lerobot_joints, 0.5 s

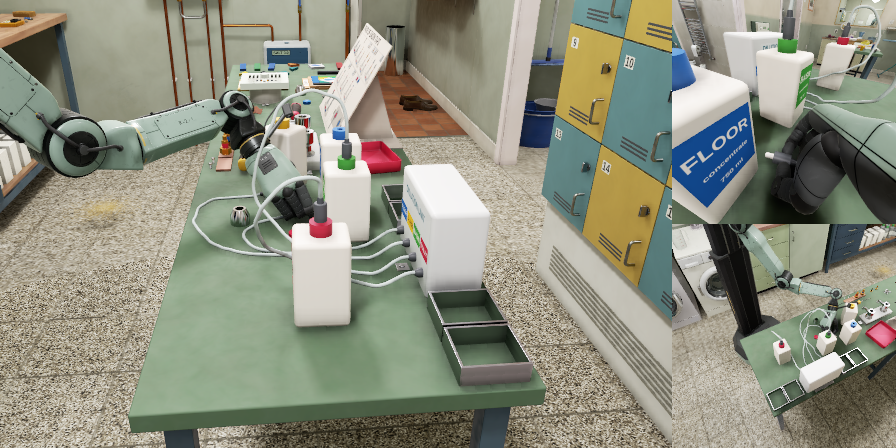R joints -22 30 64 -46 -91 130, 724 75 -2, 49 -8 -87, -16 -99 -1, 3, tips 22 39 128, 24 69 130, 8 53 78, -13 50 70. Torso joints 647. Camera 293 -928 516, 39 81 -45, 90 -44 0
{"j1.pos": -22.1, "j2.pos": 29.6, "j3.pos": 63.5, "j4.pos": -45.8, "j5.pos": -90.5, "j6.pos": 130.3, "grip.pos": 3, "thumb_x.pos": 21.6, "thumb_y.pos": 38.5, "thumb_z.pos": 127.5, "index_x.pos": 24.4, "index_y.pos": 68.7, "index_z.pos": 130.2, "middle_x.pos": 8.2, "middle_y.pos": 52.9, "middle_z.pos": 78.5, "ring_x.pos": -13.5, "ring_y.pos": 49.6, "ring_z.pos": 69.8, "t1.pos": 647.0}

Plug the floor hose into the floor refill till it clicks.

{"j1.pos": -23.0, "j2.pos": 28.5, "j3.pos": 74.9, "j4.pos": -47.0, "j5.pos": -98.6, "j6.pos": 119.8, "grip.pos": 0, "thumb_x.pos": 23.1, "thumb_y.pos": 46.9, "thumb_z.pos": 124.8, "index_x.pos": 25.9, "index_y.pos": 58.7, "index_z.pos": 125.8, "middle_x.pos": 8.2, "middle_y.pos": 54.0, "middle_z.pos": 74.9, "ring_x.pos": -13.5, "ring_y.pos": 51.8, "ring_z.pos": 66.7, "t1.pos": 647.1}
